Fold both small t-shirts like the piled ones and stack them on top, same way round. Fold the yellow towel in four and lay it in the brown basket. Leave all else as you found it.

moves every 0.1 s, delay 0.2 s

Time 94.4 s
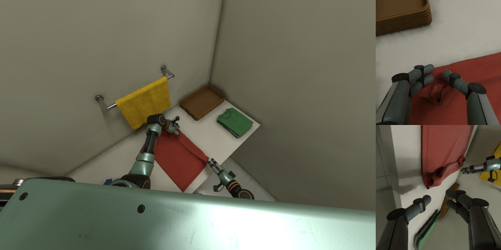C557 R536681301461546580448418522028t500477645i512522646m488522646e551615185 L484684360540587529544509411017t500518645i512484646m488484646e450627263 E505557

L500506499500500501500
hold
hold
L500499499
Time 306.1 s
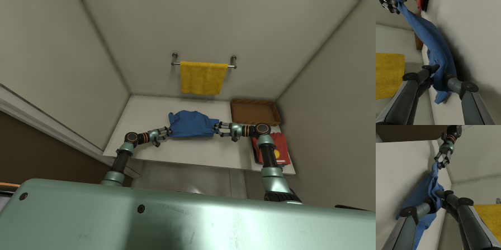C557 R539656341412537529474410535000t500494646i512502647m488506648e579627246 L472676348579543544467590471000t500507646i512495648m488496646e422629246 E505557

R498519478504496497500 L499512485502501502500
R498520478503496498500 L499513485502501502500
R498519479503497498500 L499512486502501501500
R498519478504497497500 L499511487502501501500
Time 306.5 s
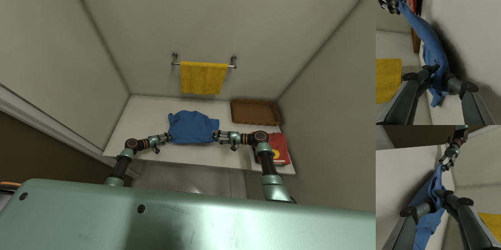C557 R538665333412539526468410529000t500494646i512502647m488506648e578628240 L471682342579544544464590475000t500507646i512496648m488496646e422629241 E505557

R498519478504497497500 L499508489
R498519478504497498500 L499504492
R498519478504497498500 L499502494
R498519477504497498500 L499502496
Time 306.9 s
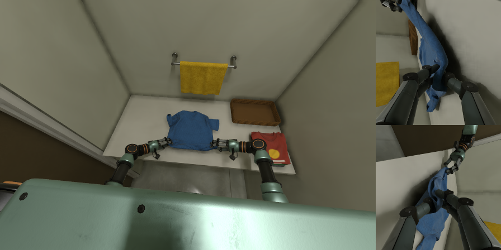C557 R537673324412541524464410523000t500494646i512502647m488506648e577629234 L471687337578544544462590478000t500507646i512496648m488496646e422629239 E505557

R498519478504497498500 L500501497
R498520477504497498500 L500501497
R498518479504497498500 L500501496
R499514483503498498500 L499501496
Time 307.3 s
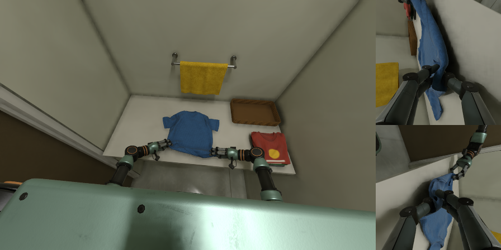C557 R536682315412542522461410516000t500494646i512502647m488506648e576629228 L471688335578544544462590478000t500507646i512496648m488496646e422628238 E505557

R499510488502498498500
R499505492
hold
hold
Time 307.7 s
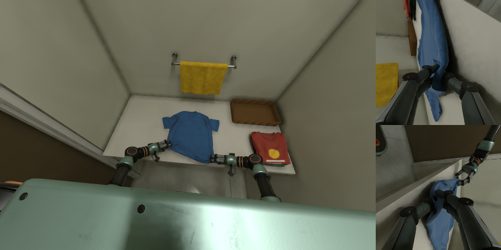C557 R535688308413544521458410511000t500494646i512502647m488506648e575629225 L470689334578544544462590478000t500507646i512496648m488496646e422628237 E505557

hold
L500499499
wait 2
L500498499t500472482i500525485m500520488
L500496499t500485490i500511492m500508494
L500494499t500505498i500492497m500491499
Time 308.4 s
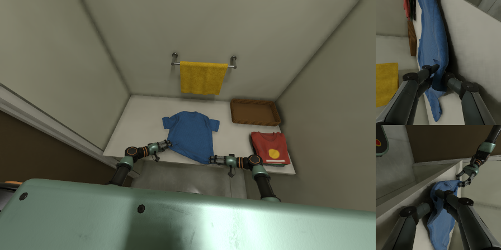C557 R535689308413544521457410511000t500494646i512502647m488506648e575629224 L470689334578544544462590478000t500507646i512496648m488496646e422628237 E505557

L500494499t500516500i500483499m500483501
L500495499t500518501i500482499m500482501
L500495499t500515501
Lt500505500i500494500m500494500
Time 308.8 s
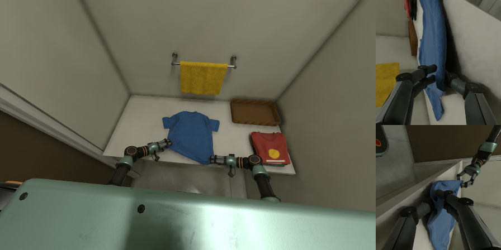C557 R535689308413544521457410511000t500494646i512502647m488506648e575629224 L471687334578544544462590478012t500515645i512486646m488486646e422628236 E505557

Lm500499500
Li500501500
hold
Li500501500
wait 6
L496499497
L491499494
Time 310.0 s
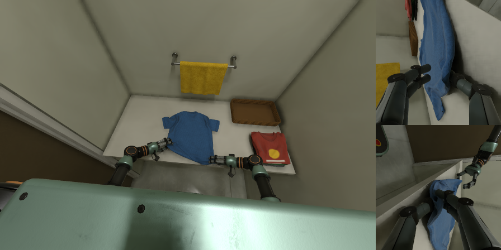C557 R535689308413544521457410511000t500494646i512502647m488506648e575629224 L471686334578544544462590478029t500524645i512478646m488478646e421628236 E505557

L484500490
R500499499 L481500488
L482497489498499501500
L484495490495497503500
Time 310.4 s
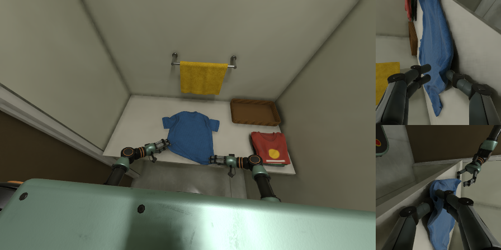C557 R535689308413544521457410511000t500494646i512502647m488506648e575629224 L466686332578544544462590478029t500524645i512478646m488478646e418627234 E505557

L490491494491494504500
L497489497488493505500
L502486501487492506500
L505486503487492506500
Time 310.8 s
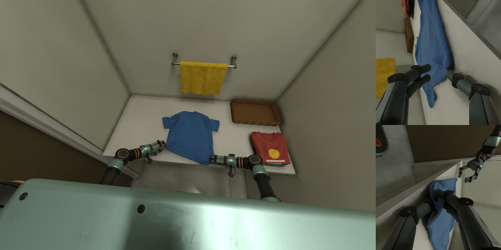C557 R535689308413544521457410511000t500494646i512502647m488506648e575629225 L461684329574551544460586468029t500524645i512478646m488478646e412625230 E505557

L507487504487492505500
L508488504486492505500
L509490503485493505500
L509491503485493504500
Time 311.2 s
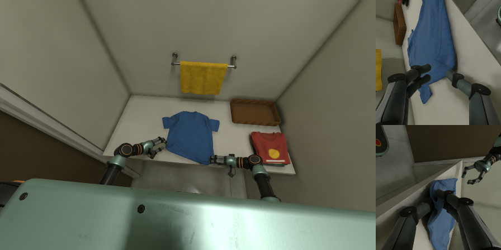C557 R535689308413544521457410511000t500494646i512502647m488506648e575629225 L462679330564565541458574448029t500524645i512478646m488478646e414625229 E505557

L509492503484494503500
L510494503484495502500
L512495503484496501500
L513496502484497500500
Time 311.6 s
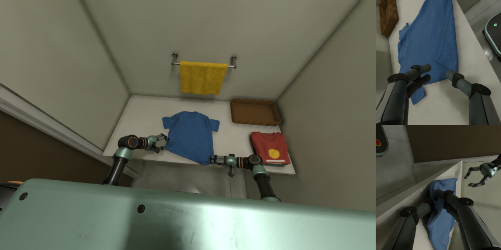C557 R535689308413544521457410511000t500494646i512502647m488506648e575629225 L466676332557576531460558429029t500524645i512478646m488478646e420628234 E505557

L513497502484497500500
L512497502484497500500
L510498502487497500500
L507498501491498500500
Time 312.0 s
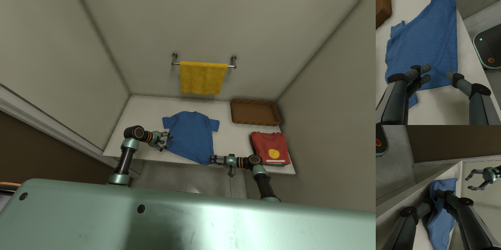C557 R535689308413544521457410511000t500494646i512502647m488506648e575629224 L471675332555582515463540416029t500524645i512478646m488478646e428630243 E505557

L503499500495499500500
L501498499
hold
hold
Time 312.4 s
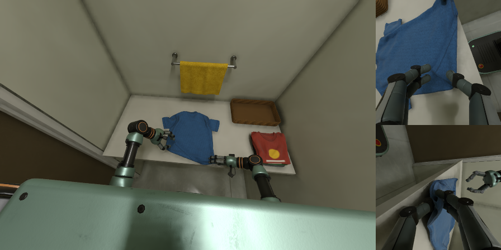C557 R535689307413544521457410511000t500494646i512502647m488506648e574629224 L473675333555583507466530411029t500524645i512478646m488478646e433630249 E505557

hold
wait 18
L502502501497501502500t500502500i500497500m500497500
L503504503494503505500t500511500i500489500m500489500
L505506505491504508500t500519500i500481500m500481500
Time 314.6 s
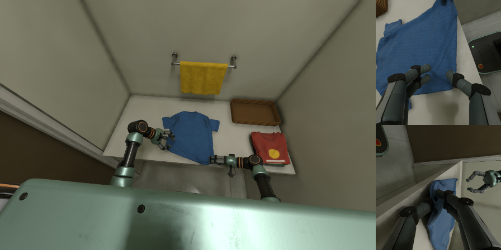C557 R535689308413544521457410511000t500494646i512502647m488506648e575629224 L473675333555583507466530411029t500524645i512478646m488478646e433630249 E505557

L506507506489505511500t500518500i500482500m500482500
L507508506488505512500
L507507506488505512500i500494500
L507508506488505512500
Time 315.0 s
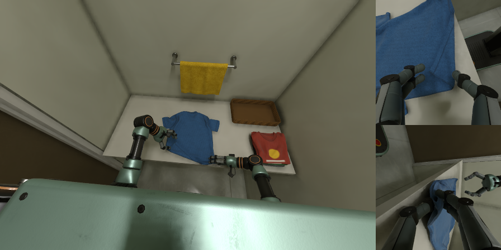C557 R535689308413544521457410511000t500494646i512502647m488506648e575629224 L475678334546589494459516410059t500539645i512463646m488463647e440629258 E505557

L507508506488505511500
L506509505488505510500
L504510503490504509500
L502513499495503506500
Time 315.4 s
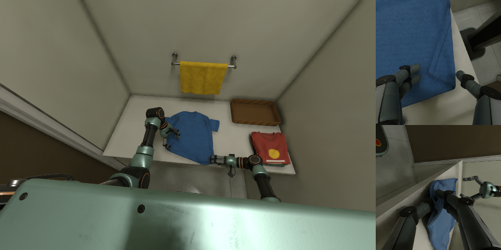C557 R535689307413544521457410511000t500494646i512502647m488506648e574629224 L478682337530592476452493413069t500544645i512458646m488457647e450625272 E505557

L500514496
L496511490
L493505486
L492501483
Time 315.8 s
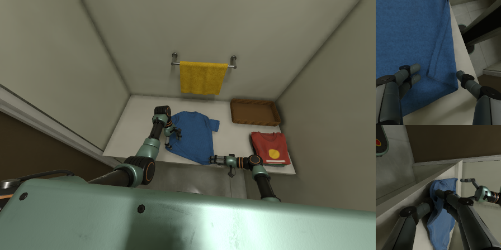C557 R535689307413544521457410511000t500494646i512502647m488506648e574629224 L479687336521592466449481416069t500544645i512458646m488457646e454621278 E505557

L491499482
L491498483
L491497483
L491496483
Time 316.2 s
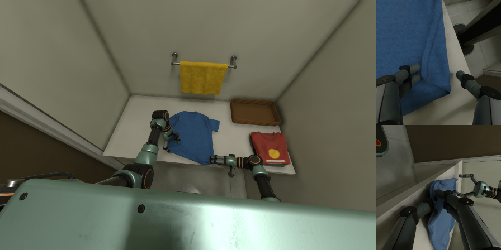C557 R535689307413544521457410511000t500494646i512502647m488506648e575629224 L476689331521592467449481416069t500544645i512458646m488457646e452624272 E505557

L491496483
L493497486
L495498490
L498498495
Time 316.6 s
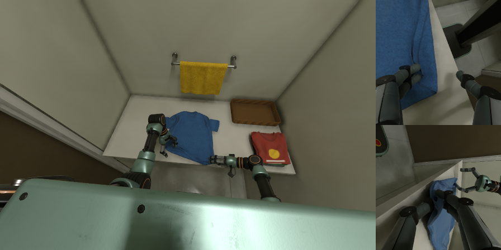C557 R535689307413544521457410511000t500494646i512502647m488506648e574629224 L472687324521592467449481416069t500544645i512458646m488457646e450627265 E505557

hold
hold
hold
hold
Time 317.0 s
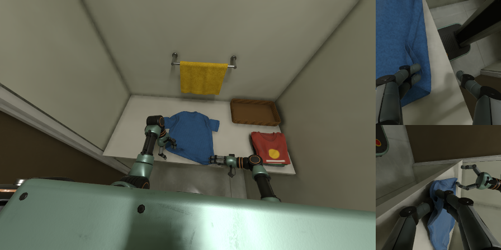C557 R535689307413544521457410511000t500494646i512502647m488506648e574629224 L471687322521592467449481416069t500544645i512458646m488457646e449628262 E505557

L498500496
L496500493499499501500
L495501490501499501500
L494501488503499501500
L494502486504499501500
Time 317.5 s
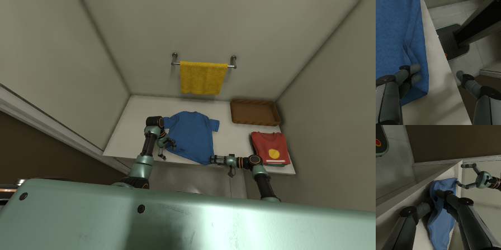C557 R535689307413544521457410511000t500494646i512502647m488506648e574629224 L470687320520592466450480416069t500544645i512458646m488457646e449628261 E505557

L494501486504499502500
L494501486504499502500
L494501486504499502500
L494501487
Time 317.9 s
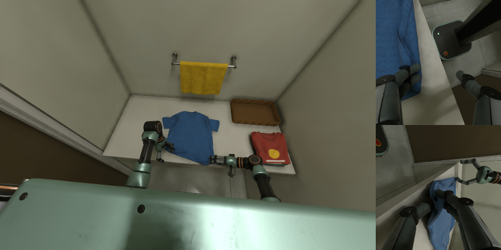C557 R535689308413544521457410511000t500494646i512502647m488506648e575629224 L468688315519594472451484414070t500544645i512458646m488457646e448630254 E505557

L494501487
L493502488
L493502488
L493502487
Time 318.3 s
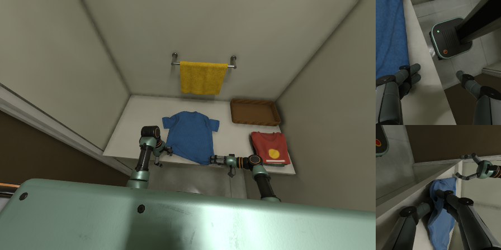C557 R535689308413544521457410511000t500494646i512502647m488506648e574629224 L465689310518595475452486413070t500544645i512458646m488457646e447630246 E505557

L493501487
L493501487
L493501487
L493501487
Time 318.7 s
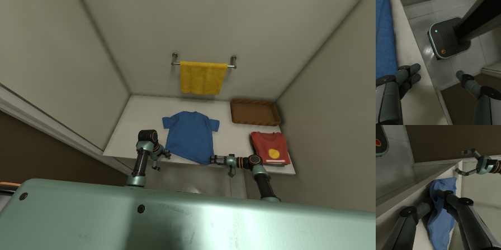C557 R535689308413544521457410511000t500494646i512502647m488506648e575629224 L462690305518595475452486413070t500544645i512458646m488457646e445631242 E505557

L493501487
L493500487
L493499487
L494498487
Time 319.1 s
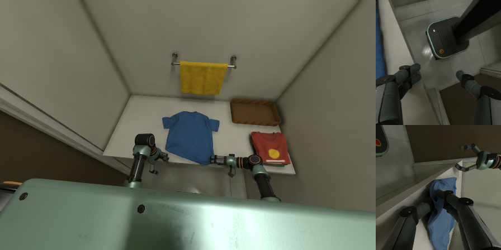C557 R535689308413544521457410511000t500494646i512502647m488506648e575629224 L459690300518595475452486413070t500544645i512458646m488457646e442630237 E505557

L494497488
L495493490
L496490491
L497491493
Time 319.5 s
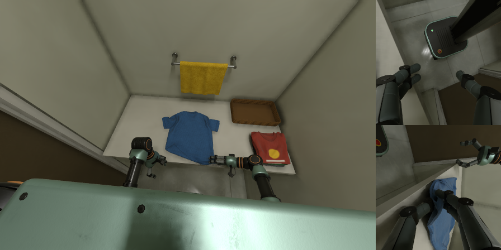C557 R535689308413544521457410511000t500494646i512502647m488506648e575629225 L457689296518595475452486413070t500544645i512458646m488457646e439630232 E505557

L498494495
hold
L499498499
hold
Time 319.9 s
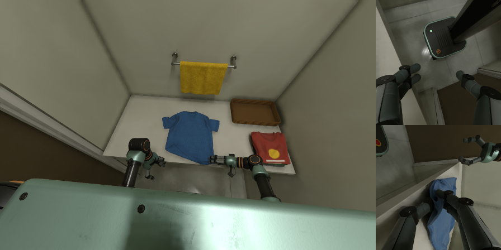C557 R535689308413544521457410511000t500494646i512502647m488506648e575629225 L456686293518595475452486413070t500544645i512458646m488457646e437629229 E505557

hold
L502498504501499499500t500495500i500504500m500504500
L505495510502498499500t500488500i500512500m500512500
L508492517502497498500t500488500i500512500m500512500
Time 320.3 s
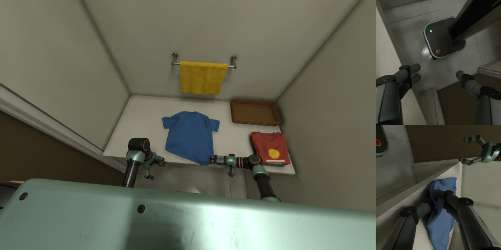C557 R535689308413544521457410511000t500494646i512502647m488506648e575629224 L456686293518595474452486413069t500544645i512458646m488457646e437629229 E505557

L510491521502496498500t500489500i500511500m500512500
L511490523503496498500t500492499i500506499m500506499
L511490523503496497500t500498500i500502500m500503500
L511491523503496497500t500493499i500505499m500505499
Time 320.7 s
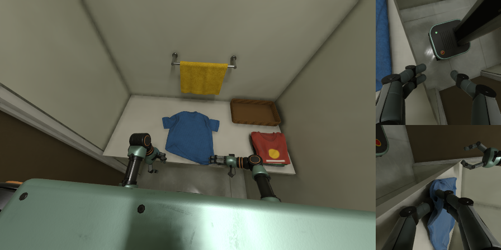C557 R535689308413544521457410511000t500494646i512502647m488506648e575629224 L459683301521595478456490411045t500531645i512469646m488469647e439630234 E505557

L511493523503497498500t500486496i500512498m500512498
L512495524503497498500t500498500i500502500m500502500
L512496524503497498500t500505501i500498501m500497501
L512497523502496498500
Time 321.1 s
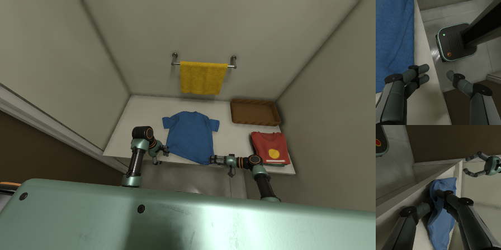C557 R535689308413544521457410511000t500494646i512502647m488506648e575629224 L465680311526595483460495409027t500521643i512477645m488477645e442631241 E505557

L512498524502496498500
L512499523503497498500
L513500523503497497500i500499500
L513501523503497497500
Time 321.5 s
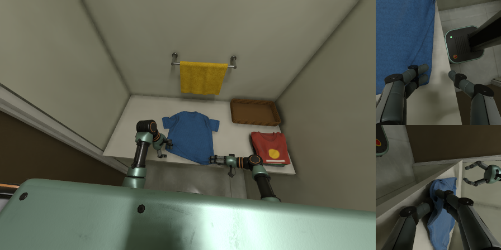C557 R535689308413544521457410511000t500494646i512502647m488506648e574629224 L470680321529595487465498406039t500529645i512473646m488472647e445630249 E505557

L512503523502497498500
L512506523502497499500
L511509520502497499500
L508515513502498498500
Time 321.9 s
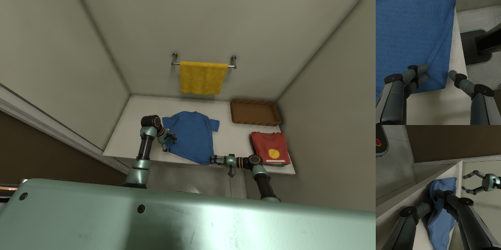C557 R535689308413544521457410511000t500494646i512502647m488506648e575629224 L475681331532594491469502405040t500529645i512472646m488472647e448629256 E505557

L503520506
L500519500
L499514499
hold
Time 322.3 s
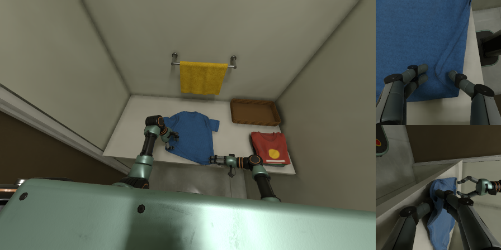C557 R535689307413544521457410511000t500494646i512502647m488506648e574629224 L478688336534594493471504404040t500529645i512472646m488472647e449628261 E505557

L500502499
hold
hold
L499499498t500497500i500504500m500504500
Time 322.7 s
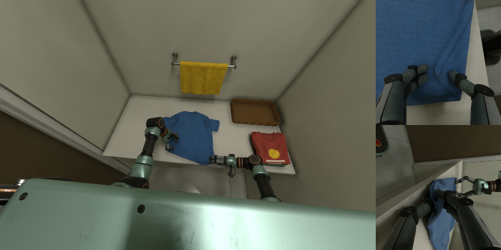C557 R535689307413544521457410511000t500494646i512502647m488506648e575629224 L478691336534594494471504404040t500529645i512472646m488472647e449628261 E505557

L499499497t500496500i500505500m500505500
L499499496m500505500
L499500496t500496500i500505500m500505500
L499500496t500496500i500505500m500505500
L499499497t500496500m500505500
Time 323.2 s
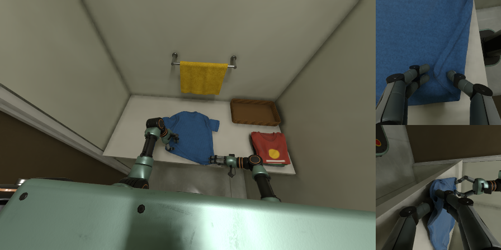C557 R535689307413544521457410511000t500494646i512502647m488506648e575629224 L478691336534594494471504404033t500526645i512476646m488476647e449628260 E505557

L498499497t500496500i500505500m500505500
L498499497500499501500t500496500i500505500m500505500
L499500497t500496500m500505500
L500500497t500496500i500505500m500505500
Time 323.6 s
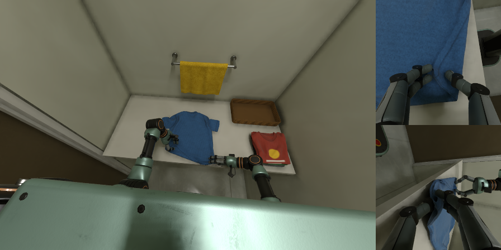C557 R535689307413544521457410511000t500494646i512502647m488506648e574629224 L478691334534594494471504404023t500521645i512481646m488481647e448629259 E505557

L499500496t500496500i500505500m500505500
L499499496t500496500i500505500m500505500
Lt500496501i500505500m500505500
Lt500496501i500505500m500505500
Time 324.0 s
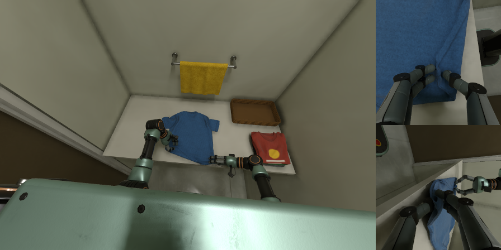C557 R535689308413544521457410511000t500494646i512502647m488506648e574629224 L477691334534594494472504404013t500517645i512486647m488487647e449629258 E505557

Lt500496500i500505500m500505500
Lt500494500i500505500m500506500
Lt500494500i500505500m500506500
Li500505500m500506500
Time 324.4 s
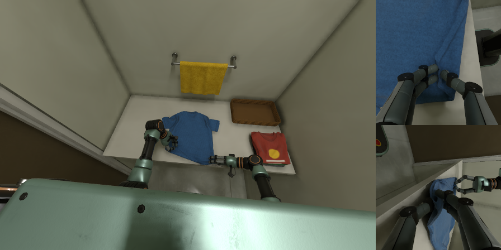C557 R535689308413544521457410511000t500494646i512502647m488506648e574629224 L477691333534594494472504404003t500512646i512492647m488492647e449629258 E505557

Lt500493499i500506499m500506499
Lt500491496i500507497m500508496
Lt500479489i500516492m500518491
Lt500470481i500523487m500525486
Lt500468479i500524486m500526485
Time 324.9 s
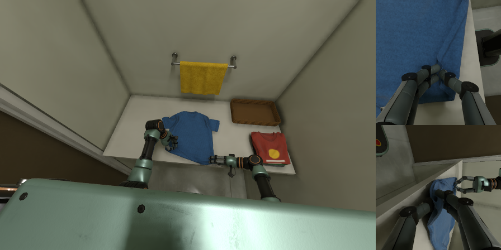C557 R535689308413544521457410511000t500494646i512502647m488506648e574629224 L477691333534594494472504404000t500509647i512496647m488495648e449629258 E505557

Lm500526485
hold
Lt500470481i500520488
L499498498502500500500
L498495496504500499500
L497493494507500499500
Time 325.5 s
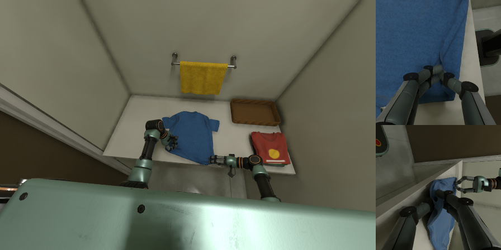C557 R535689308413544521457410511000t500494646i512502647m488506648e574629224 L477691333534594494472504404000t500507645i512500645m488496647e449629258 E505557

L495491492509500499500
L495490492509500498500
L495490492509500498500
L495491492510500498500
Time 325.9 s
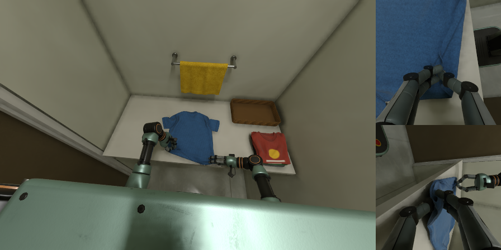C557 R535689307413544521457410511000t500494646i512502647m488506648e574629224 L476689331535594502472513405000t500506645i512500645m488496647e448630251 E505557

L495493490510499498500
L494495489510499498500
L494496489510498498500
L495496490510498498500
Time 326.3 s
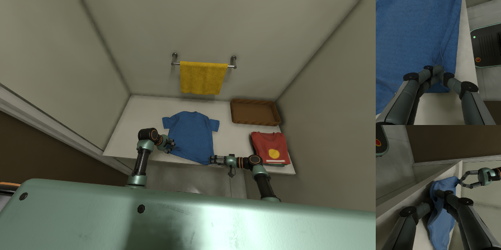C557 R535689308413544521457410511000t500494646i512502647m488506648e575629224 L474685328537592515473526407000t500506645i512500645m488496647e445630240 E505557

L495496490510499498500
L496496491509499498500
L497497493506499498500
L498498496504499499500
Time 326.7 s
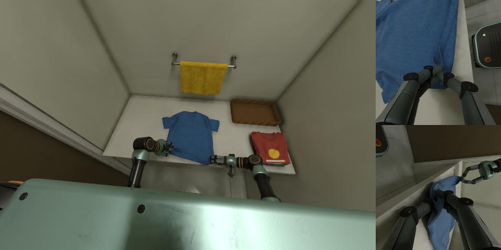C557 R535689308413544521457410511000t500494646i512502647m488506648e575629224 L472684325539587528476540411000t500506645i512500645m488496647e442629229 E505557

hold
hold
hold
hold
